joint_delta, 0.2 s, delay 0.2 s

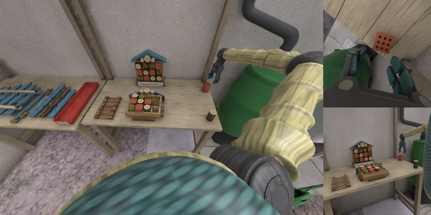R joints 129 73 29 72 -74 -71 -92, 670 -854 129, 1 -1 -100, 99 -11 1, 66. Torso joints 711. Head -26 49. Camera 120 -72 737, 58 -27 -77, -44 -90 -2

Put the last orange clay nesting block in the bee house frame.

R486490502490512504490500 E500500
